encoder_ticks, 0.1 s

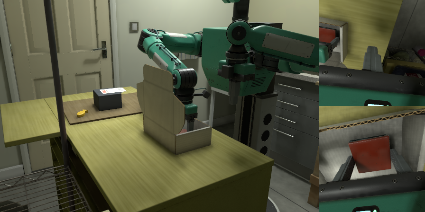R joints 98 -12 -107 75 102 -74 84, 517 209 36, 1 0 -100, 0 100 0, 77. L joints 104 75 -86 121 -78 103 -133, 453 388 201, 0 0 -100, 0 100 0, 0. Torso joints 652. Base. Camera 1078 991 463, -48 -82 -32, -86 51 0
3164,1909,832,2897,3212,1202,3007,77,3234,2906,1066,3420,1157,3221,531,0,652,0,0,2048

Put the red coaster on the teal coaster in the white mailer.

3161,1906,825,2895,3212,1209,3006,91,3236,2906,1067,3420,1159,3222,531,0,651,0,0,2048
